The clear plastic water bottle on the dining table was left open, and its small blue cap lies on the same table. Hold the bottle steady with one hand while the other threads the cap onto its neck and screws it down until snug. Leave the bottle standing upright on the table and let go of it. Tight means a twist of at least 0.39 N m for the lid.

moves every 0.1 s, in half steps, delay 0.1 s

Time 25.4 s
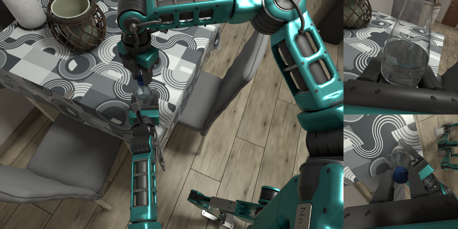C563 R484629342501600499581499442030e557569345 L484656351496518598600499504061e496638224

hold
hold
hold
R495502504502504503530 L497502502501496502529
hold
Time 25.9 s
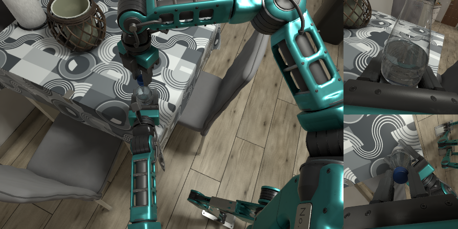C563 R484629342501600499581499441030e558569345 L484656351496518598600499504061e496639224

hold
R500502503 L495504504501498502500
hold
hold
hold
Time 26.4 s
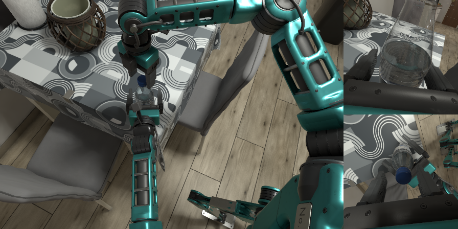C563 R484629343499600500580500440060e558569346 L484657352495517598600500505090e497639225

hold
R500496500 L501500494
R500488500501498502500 L503500483
R499478498504494505500 L503498466
R502468499505492511500 L503496446
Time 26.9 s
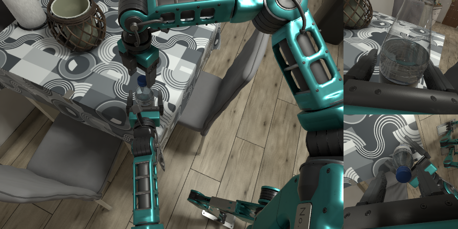C563 R484626343498600501581502442060e559568346 L484657348495517598600500505090e498645221

R508462497509488516500 L504490430e500550431
R516462491511484519500e549478509 L505482422
R522466486512484521500e557480511 L506474419
R527470486511484522500 L506468419
R527474486511482522500 L505472435
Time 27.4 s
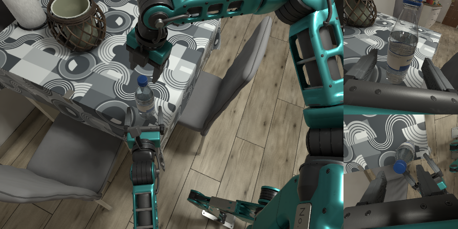C563 R489617340479597510586523454060e572564349 L485651327494517598600500506090e498657201

R525476484510482520500 L504480458
R521480485509486516500 L504488478
R513486491505492511500 L503494490
R508492497502496506500
R503498500501498502500
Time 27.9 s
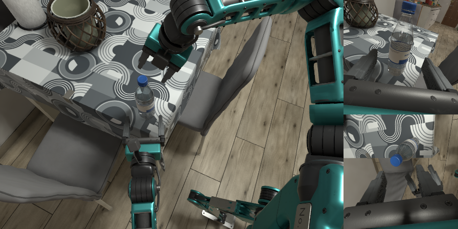C563 R493612337465593513586537466060e583565351 L486648320495517598600500505090e498658196

R500500500
hold
hold
hold
hold
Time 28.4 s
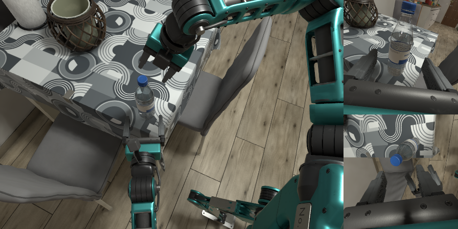C563 R493612337465593513586537466060e583565351 L486648320495517598600500505090e498658196

hold
hold
hold
hold
hold
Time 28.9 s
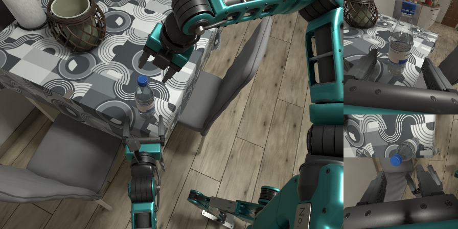C563 R493612337465593513586537466060e583565351 L486648320495517598600500505090e498658196

done
